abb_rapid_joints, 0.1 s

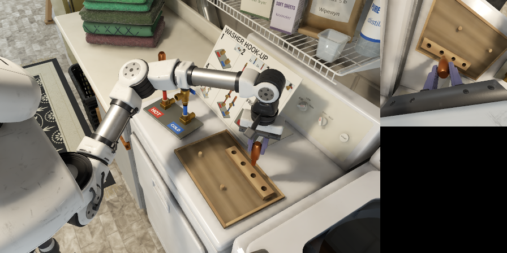R joints -32 113 81 92 66 97 85, 725 -161 1063, 1 -1 -100, -52 86 -1, 26. Torso joints 594. Base. Camera 200 -500 1730, 45 56 -70, 78 -63 0
MoveAbsJ [-32.0,113.5,80.6,91.9,66.1,97.1,85.4], vmax, fine, tool0;
g_MoveTo 25.6;
Set_torso [594.2];
Set_base [0.0,0.0,0.0];

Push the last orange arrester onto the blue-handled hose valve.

MoveAbsJ [-35.6,116.5,77.5,89.5,63.1,100.7,89.4], vmax, fine, tool0;
g_MoveTo 0.0;
Set_base [0.1,0.0,0.0];
